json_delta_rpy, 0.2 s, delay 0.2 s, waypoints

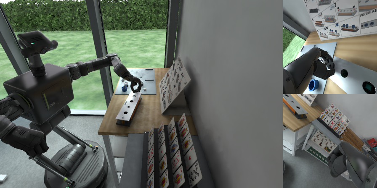R 344 -307 167, 0 0 -100, 94 33 0, 0, tips 21 44 80, 17 48 125, 6 43 74, -10 40 66, -22 39 59. L 477 356 73, 0 0 -100, -53 -85 0, 22, tips 15 -29 124, 23 -66 125, 6 -66 125, -10 -40 65, -21 -39 59. Base. Camera 837 -506 654, -29 78 -55, 94 33 -3

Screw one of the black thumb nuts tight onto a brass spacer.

{"right": {"position": {"x": 0.5, "y": -0.2, "z": -0.2}, "thumb": {"thumb_x": 0.8, "thumb_y": 0.8, "thumb_z": 0.5}, "index": {"index_x": -0.2, "index_y": 0.0, "index_z": 0.3}, "middle": {"middle_x": -0.1, "middle_y": -0.2, "middle_z": 0.2}, "ring": {"ring_x": 0.1, "ring_y": -0.1, "ring_z": 0.4}, "little": {"little_x": -0.1, "little_y": -0.4, "little_z": 0.0}}, "left": {"position": {"x": -0.3, "y": 1.0, "z": -0.3}, "rotation": {"roll": 0.0, "pitch": 0.0, "yaw": -11.5}, "grip": 0.04, "thumb": {"thumb_x": 3.0, "thumb_y": -29.0, "thumb_z": -12.0}, "index": {"index_x": -2.0, "index_y": 14.0, "index_z": -4.0}, "middle": {"middle_x": -1.0, "middle_y": 15.0, "middle_z": -6.0}, "ring": {"ring_x": 0.0, "ring_y": 0.0, "ring_z": -2.6}, "little": {"little_x": 1.0, "little_y": 0.0, "little_z": -3.0}}, "base": {"forward": -0.1, "left": 0.0, "turn_left": 0.0}}
